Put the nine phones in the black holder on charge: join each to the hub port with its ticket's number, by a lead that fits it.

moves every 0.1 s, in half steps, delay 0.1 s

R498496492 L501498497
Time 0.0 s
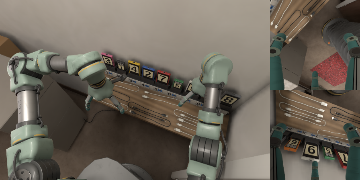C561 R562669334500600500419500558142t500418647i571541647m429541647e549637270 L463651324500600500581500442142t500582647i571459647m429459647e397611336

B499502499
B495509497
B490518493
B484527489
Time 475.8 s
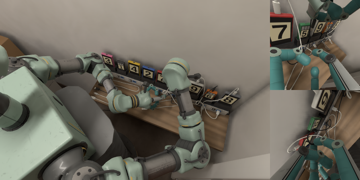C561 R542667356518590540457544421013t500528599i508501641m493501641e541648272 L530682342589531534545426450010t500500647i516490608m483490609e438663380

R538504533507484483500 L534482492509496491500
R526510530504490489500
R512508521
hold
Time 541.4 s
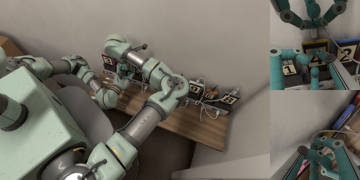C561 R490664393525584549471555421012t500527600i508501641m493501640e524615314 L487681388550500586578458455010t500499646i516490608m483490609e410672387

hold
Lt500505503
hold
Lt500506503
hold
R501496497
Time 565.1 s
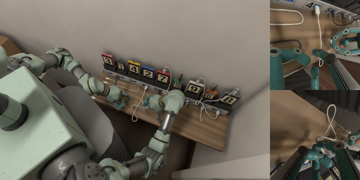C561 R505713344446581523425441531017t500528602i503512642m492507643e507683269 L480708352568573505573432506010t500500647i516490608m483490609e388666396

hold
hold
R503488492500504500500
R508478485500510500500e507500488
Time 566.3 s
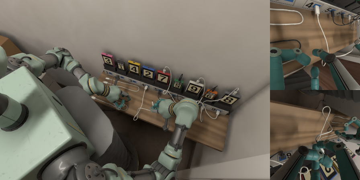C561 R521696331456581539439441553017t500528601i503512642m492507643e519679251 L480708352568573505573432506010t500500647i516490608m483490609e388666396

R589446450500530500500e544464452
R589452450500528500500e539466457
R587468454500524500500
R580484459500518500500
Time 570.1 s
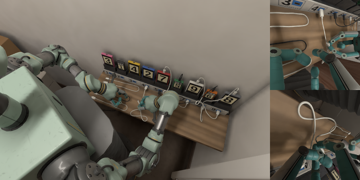C561 R499716344446581523426441532017t500528602i503512642m492507643e501686269 L473707357568573506573432506010t500500647i516490608m483490609e380661399

R474498515500514500500 L446488535
R468498520500518500500 L461490525
R463500525500522500500e450516515 L477494513
R467500527500524500500
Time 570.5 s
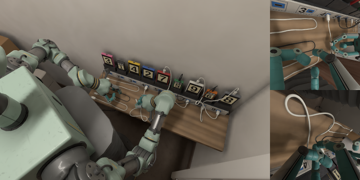C561 R495716347448581528429441539017t500528601i503512642m492507643e496688270 L466706362568573505573432506010t500500647i516490608m483490609e371655401

R471506532500526500500
R478508533502524499500
R483510533502524499500
R489510528500520500500
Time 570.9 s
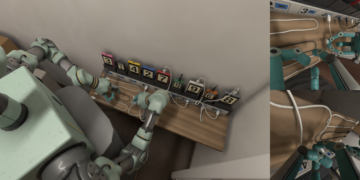C561 R491717353452581535435441548017t500528602i503512642m492507643e487690273 L465706362568573505573432506010t500500647i516490608m483490609e370654401

R493508521500516500500
R494504516500512500500
R497502508
hold
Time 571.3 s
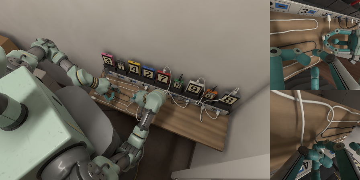C561 R490719357455581538439441553017t500528601i503512642m492507643e484691275 L465706362568573505573432506010t500500647i516490608m483490609e370654401

hold
hold
R500498496
R501500493
R502504490
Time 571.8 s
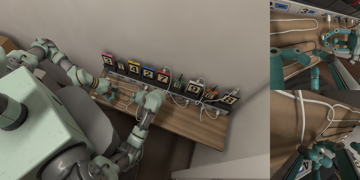C561 R490719357456581539439441553017t500528602i503512642m492507643e483691274 L465706362568573505573432506010t500500647i516490608m483490609e370654401

R502506486e493502495
R503508483
R503508483
R504506485
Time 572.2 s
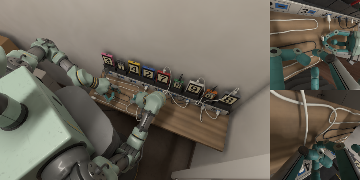C561 R490720355455581539439441553017t500528601i503512642m492507643e482691273 L465706362568573505573432506010t500500647i516490608m483490609e370654401

R503504488
hold
hold
hold
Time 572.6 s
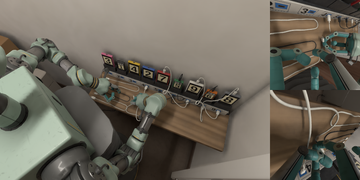C561 R491721353455581539439441553017t500528601i503512642m492507643e482692272 L465706362568573505573432506010t500500647i516490608m483490609e370654401

Ri506503500m494503499
hold
Ri506503499m494503499
Rt500500498i506503499m494503499
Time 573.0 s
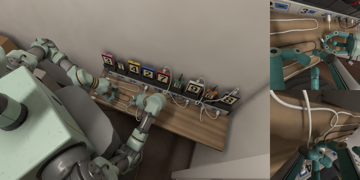C561 R491721353455581539439441553024t500528602i508514641m488509642e482692272 L465706362568573505573432506010t500500647i516490608m483490609e370654401

Rt500499497i507504500m493504500
Ri507504502m495503501
Ri505500503m497501502
Ri502495503m501498502
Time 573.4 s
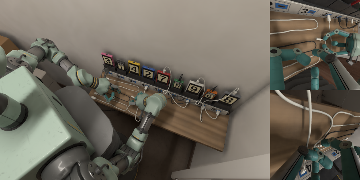C561 R491721353455581539439441553033t500527599i515518643m481513642e482692272 L465706362568573505573432506010t500500647i516490608m483490609e370654401

Rt500500501i501494502m502497502
Rt500501501i501495502m502498502
Rt500501502i501497502m500499502
Rt500501502m499500502
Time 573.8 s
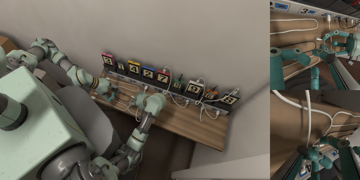C561 R491721353455581539439441553030t500528600i518511646m483510645e482692272 L465706362568573505573432506010t500500647i516490608m483490609e370654401

Rt500501502
hold
Rt500500501
R501494497
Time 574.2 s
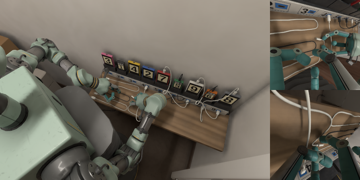C561 R491721353455581539439441553031t500529602i518511646m482511646e482692272 L465706362568573505573432506010t500500647i516490608m483490609e370654401

R504488498
R505480502500502500500
R503474507
R502470514500504500500
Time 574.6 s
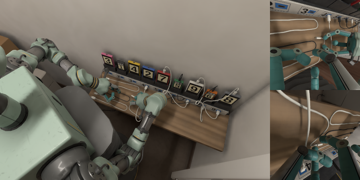C561 R491719354456581539440441554031t500528602i518511646m482511646e484691272 L465706362568573505573432506010t500500647i516490608m483490609e370654401

R501470515500504500500
R499472516502504499500
R498480510502504499500
R498488505
